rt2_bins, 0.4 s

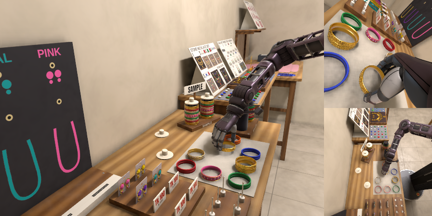R 444 -145 25, 0 0 -100, 58 82 0, 61, tips 13 3 105, 18 77 105, 3 76 105, -10 72 102, -23 72 92. Base. Camera 388 688 454, 33 -89 -32, -94 -34 -4

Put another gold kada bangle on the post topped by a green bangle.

0 119 86 180 128 128 128 110 128 128 128 128 128 128 128 128 128 128 128 128 128 128 128 128 128 128
